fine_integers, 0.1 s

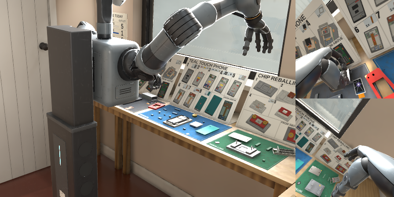R 467 -423 436, 1 0 -100, 100 0 1, 96, tips 17 -13 122, 29 106 123, 6 107 125, -18 107 121. L 598 276 79, 1 0 -100, -98 -21 -1, 0, tips 18 -37 106, 24 -51 107, 6 -44 66, -13 -42 58. Base. Camera -718 -1130 667, 63 71 -32, 75 -66 3
46732,-42315,43631,22163,22239,83,9600,1686,-1272,12193,2906,10597,12349,560,10700,12461,-1797,10679,12108,59767,27636,7868,-24348,19742,-192,0,1792,-3699,10632,2435,-5120,10724,560,-4399,6565,-1347,-4220,5770,0,0,0

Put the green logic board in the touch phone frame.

46685,-42114,43688,22159,22220,87,9600,1682,-1267,12195,2905,10593,12351,560,10697,12462,-1797,10676,12109,59658,33956,6189,-24588,19453,-86,0,1784,-3897,10622,2440,-4974,10726,560,-4401,6560,-1337,-4227,5764,1,-1,23
